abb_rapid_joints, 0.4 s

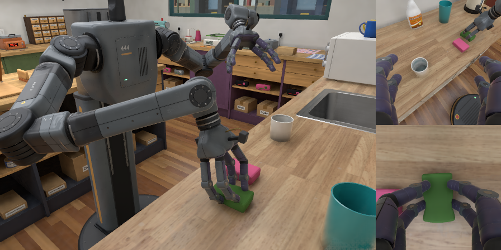R joints 54 50 -50 104 -124 86 -52, 668 -175 942, 40 2 -91, 5 -100 0, 30, tips 22 -23 175, 22 26 176, -22 32 177, -22 -32 176. L joints -13 58 42 133 -86 79 -101, 494 251 1171, 60 -50 -62, -62 -78 2, 151, tips 22 88 176, 22 -88 176, -22 -88 176, -22 88 176. Torso joints 618. Camera 931 -684 1381, -57 71 -41, 78 62 -1
T_ROB_R: MoveAbsJ [54.3,50.5,-50.2,103.5,-124.4,86.2,-51.7], vmax, fine, tool0;
T_ROB_R: g_MoveTo 30.0;
T_ROB_R: Set_thumb [22.1,-23.5,175.3];
T_ROB_R: Set_index [22.1,25.8,176.1];
T_ROB_R: Set_middle [-22.1,32.2,177.1];
T_ROB_R: Set_ring [-22.1,-31.6,176.2];
T_ROB_L: MoveAbsJ [-13.0,58.3,42.2,132.5,-86.1,79.0,-100.6], vmax, fine, tool0;
T_ROB_L: g_MoveTo 151.3;
T_ROB_L: Set_thumb [22.1,87.6,175.9];
T_ROB_L: Set_index [22.1,-87.7,175.8];
T_ROB_L: Set_middle [-22.1,-87.7,175.8];
T_ROB_L: Set_ring [-22.1,87.7,175.8];
Set_torso [617.9];

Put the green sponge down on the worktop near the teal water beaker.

T_ROB_R: MoveAbsJ [58.6,47.3,-49.6,99.1,-123.5,89.2,-53.9], vmax, fine, tool0;
T_ROB_R: g_MoveTo 27.5;
T_ROB_R: Set_thumb [22.1,-23.0,175.2];
T_ROB_R: Set_index [22.1,23.7,175.3];
T_ROB_R: Set_middle [-22.1,26.5,176.1];
T_ROB_R: Set_ring [-22.1,-25.7,175.0];
